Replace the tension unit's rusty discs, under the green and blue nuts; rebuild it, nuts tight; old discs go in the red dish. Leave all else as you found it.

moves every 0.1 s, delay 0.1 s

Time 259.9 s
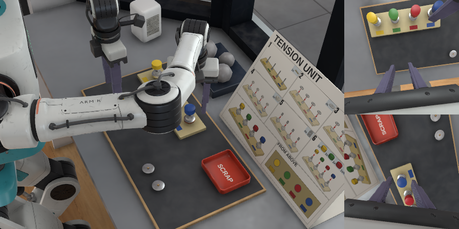C547 R516746486500600500403500525062e497667415 L463736499500600500546500411042e439660570

R500500500500558500500
R500501500500558500500
R500501500500558500500
R500499500500558500500e500495502
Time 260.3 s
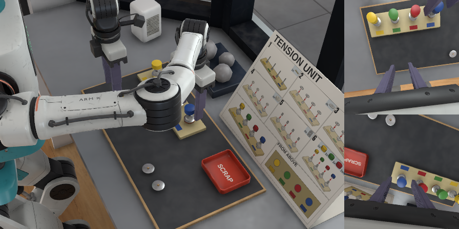C547 R516746486500600500459500591062e497666415 L463736499500600500546500411042e439660570

R500499500500558500463
R499500500499558500500
R499500500500554501500
R500500500500533501500
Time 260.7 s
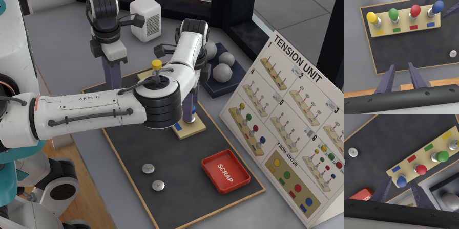C547 R516746486500600500545500589053e497664415 L463736499500600500546500411042e439660570

R500500500500511500500 L500500500
hold
hold
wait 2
R500500500500475500500
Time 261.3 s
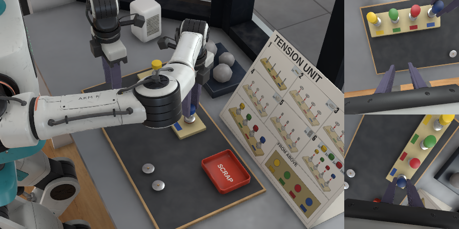C547 R516746486500600500561500579029e497664415 L463736499500600500546500411042e439660570

R500500500500450500500
R500500500500443500500
R500500500500443500500
R500500500500442500500
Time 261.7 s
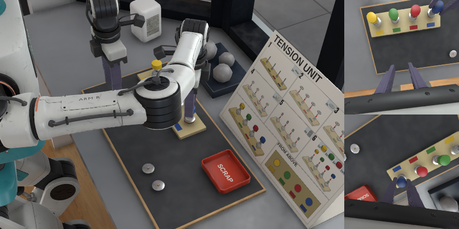C547 R516746486500600500495500600029e497665415 L463736499500600500546500411042e439660570

R500500500501442500500
R500500500501442500500
R500500500501442500500
R500500500501442500500e500499499
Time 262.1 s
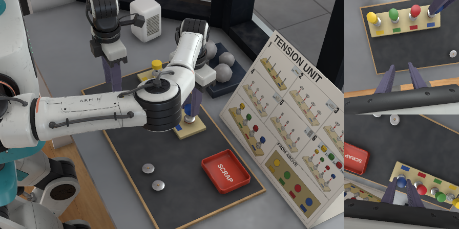C547 R516746486500600500419500559029e497667415 L463736499500600500546500411042e439660570

R500500500501442500500 Le500497499
R500500500500442500500
R500500500500442500500
R500500500501442500500
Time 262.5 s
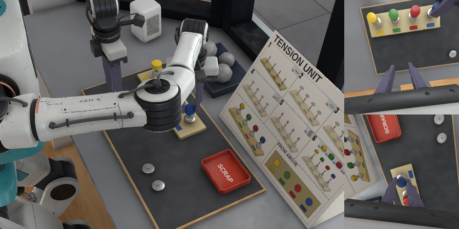C547 R516746486500600500404500474029e497667415 L463735499501600500546499411042e439659570

R501500500501442500500
R501500500500442500500
R501500500500442499500
R501500500501442499500
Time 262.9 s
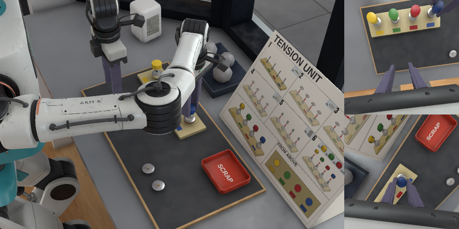C547 R516746486500600500460500408029e497668415 L463736499500600500546499411042e439659570

R501500500501442500500
R501500500501442500500
R501500500501442499500
R501500500501442499500
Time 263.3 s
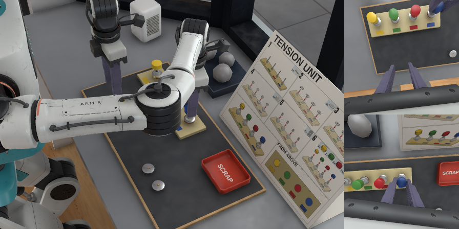C547 R516746486500600500547500412029e497669415 L463736499500600500546500411042e439659570

R501500500501446500533
R501500500500466500500e501497501
R501500500500492500500
R501500500500522500500
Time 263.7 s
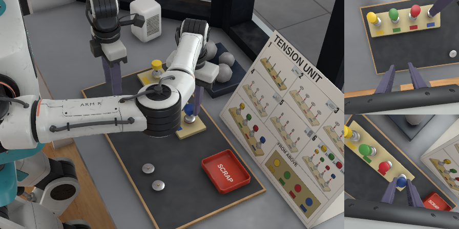C547 R516746486500600500590500456029e497669415 L463736499500600500546500411042e439659570

R500500500500547500500
R499500500500557500500
R500500500500558500500
R500500500500558500500
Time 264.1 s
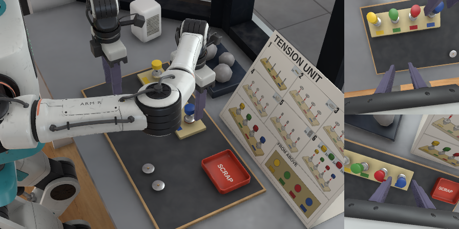C547 R516746486500600500541500409062e497668414 L463736499500600500546500411042e439659570

R500500501499558500500
R500500501500558501500
R499500500500558501500
R500500499500558500500e500495501
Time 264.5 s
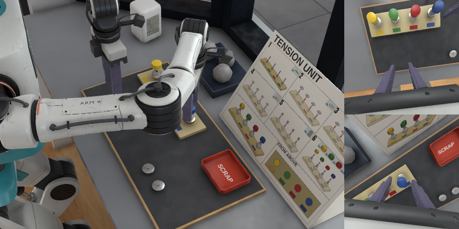C547 R516746486500600500454500411062e497668415 L463736499500600500546500411042e439659570

R500500500500558500500
R500499500500558500500
R500500500499558500500
R500500500500558500500
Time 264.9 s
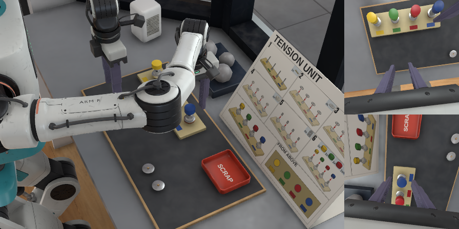C547 R516746486500600500402500480062e497666415 L463736499500600500546500411042e439660570

R500500500500558500500
R500500500500558500500
R500500500500558500500
R500500500500558501500
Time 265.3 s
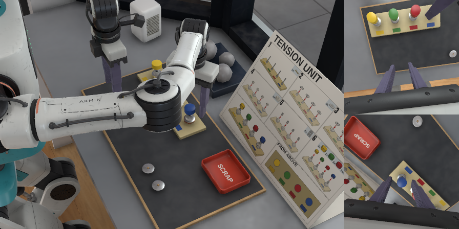C547 R516746486501600500423501564062e497666415 L463736499500600500546500411042e439660570

R500500500500558501500e500496502
R500500500499558500500
R500500500499558500500
R500500500500558500500
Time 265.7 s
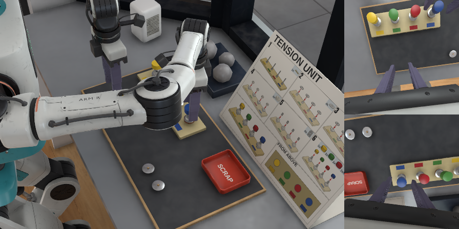C547 R516746486500600500502500600062e497665415 L463736499500600500546500411042e439659570

R500500500500558500463
R499500500500558500500
R499500500499554500500
R500500500499533500500
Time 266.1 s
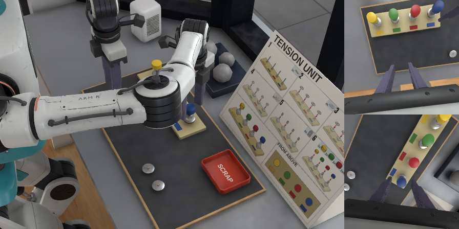C547 R516746486500600500579500561047e496664415 L463736499500600500546500411042e439659570

R500500500500511500500
hold
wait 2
R500500500500500500500
hold
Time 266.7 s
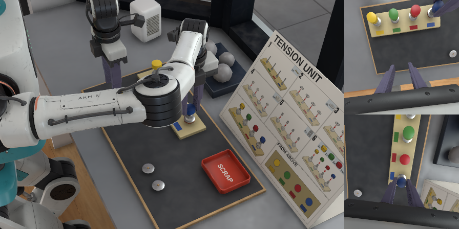C547 R516746486500600500590500544029e496663415 L463736499500600500546500411042e439659570

hold
R500500500500475500500e500499502
R500500500500450500500
R500500500500443500500
R500500500501442500500
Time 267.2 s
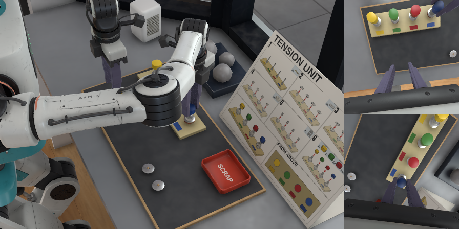C547 R516746486500600500549500587029e496664416 L463736499500600500546500411042e439659570

R500500500501442500500
R500500500500442500500
R500500500501441500500
R500500500501441500500
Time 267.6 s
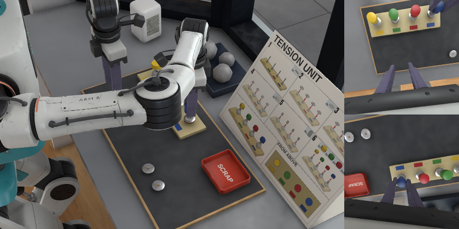C547 R516746486500600500462500592029e497666415 L463736499500600500546500411042e439659570

R500500500501442500500
R500500500501442500500
R500500500501442500500e500499499
R500500500501442500500
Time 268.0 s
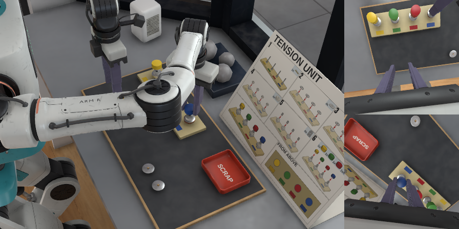C547 R516746486500600500404500528029e497666415 L463736499500600500546500411042e439659570

R500500500500442500500
R500500500500442500500
R500500500500441500500
R500500500501441500500
